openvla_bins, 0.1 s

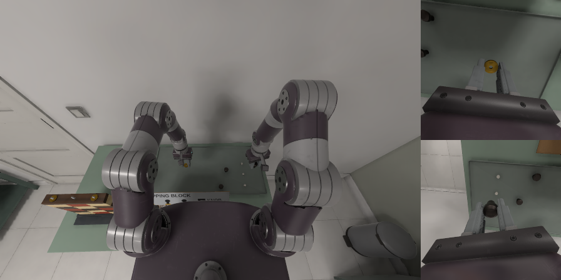R 223 123 761, 9 61 79, -96 26 -8, 28. L -139 139 867, 6 71 70, -100 -1 10, 26. Base. Head 0 54. Camera 947, 0 -58 -81

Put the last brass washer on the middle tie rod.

131 112 114 128 119 123 0 114 133 110 125 125 123 1 128 128 128 128 128
